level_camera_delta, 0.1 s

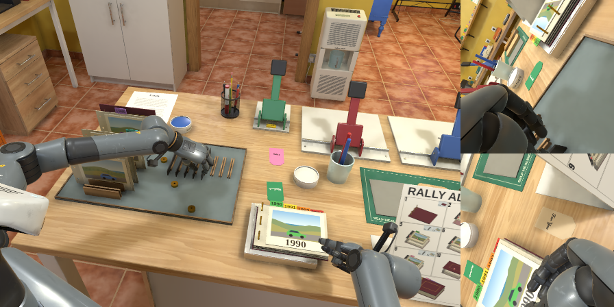R 264 744 518, -70 30 65, 56 80 24, 12, tips 17 32 124, 25 61 125, 6 61 124, -13 41 66. L -81 804 850, 12 93 33, -98 7 17, 13, tips 16 -32 124, 25 -62 125, 6 -61 125, -13 -41 66. Base. Camera 870, 2 65 76, 100 -3 0

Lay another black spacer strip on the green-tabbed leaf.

R499499502506485490501t500500500i500500499m500500500r500500499 L500500500500500500499t500500500i500501500m500500500r500500500 B500500500
